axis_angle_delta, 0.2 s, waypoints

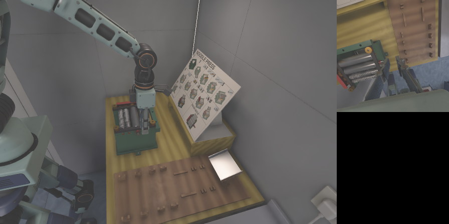R 474 4 215, -5 -2 -100, 0 -100 2, 24. Base. Camera 406 -516 700, 24 75 -62, 96 -27 4

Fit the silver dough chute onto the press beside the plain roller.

position: 1.1 -0.6 0.0; rotation: 0.26 -0.97 0.00 1.0; gripper: 6.4
base: 0.0 0.0 0.0
